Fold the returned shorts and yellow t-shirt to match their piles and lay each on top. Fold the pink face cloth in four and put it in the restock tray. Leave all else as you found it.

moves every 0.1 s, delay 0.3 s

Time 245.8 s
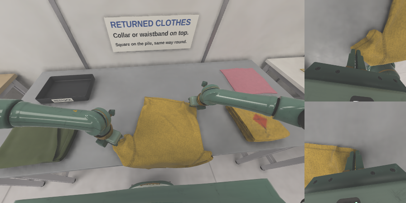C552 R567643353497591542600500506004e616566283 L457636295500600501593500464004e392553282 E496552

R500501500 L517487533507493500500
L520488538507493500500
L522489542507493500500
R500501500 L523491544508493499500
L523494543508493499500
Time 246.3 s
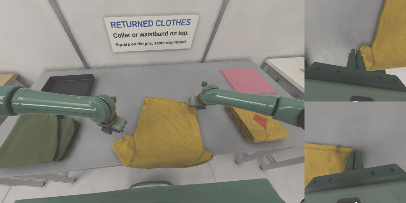C552 R567644353497591542600500506004e616566283 L464628310499599512597504476004e399549288 E496552

R499501500 L522496541508493499500
L521498540507494499500
R500501500500500500497 L520500539507495499500
R500502500 L520502538507495499500
R500502500500500500507 L521505539506495499500
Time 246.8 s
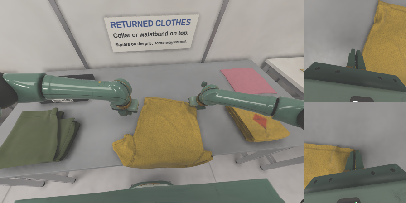C552 R567644353497591542600500506004e616566283 L476625332498597525599504489004e412549296 E496552

R500501500 L521507539506495498500
L520510538507495498500
L519512537507495498500
R500502500 L517514534506495498500
L514515530506496499500
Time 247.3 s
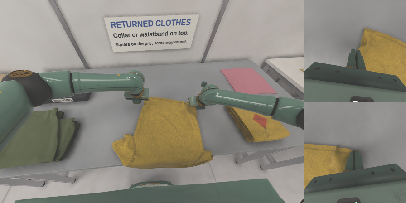C552 R567644353497591542600500506004e616566283 L486627351498594533600503498004e425553299 E496552

L510520524505497499500
L507524518504498499500
L504524512
L503521507
L501513504
